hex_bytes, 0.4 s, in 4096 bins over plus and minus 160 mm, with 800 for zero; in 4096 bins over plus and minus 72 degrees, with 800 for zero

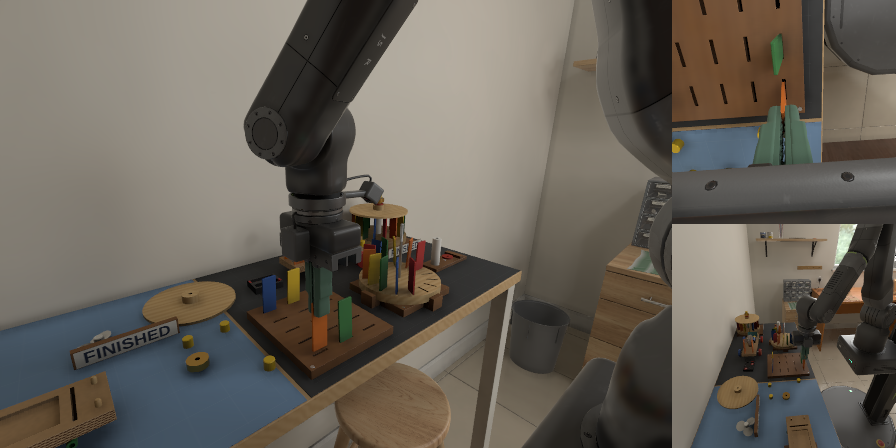R -23 228 402, 0 100 0, 65 0 -76, 2. Base. Camera 1117, 0 28 96, 100 0 0

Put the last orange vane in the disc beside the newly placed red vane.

99B80941C8077FE564FFF800800800
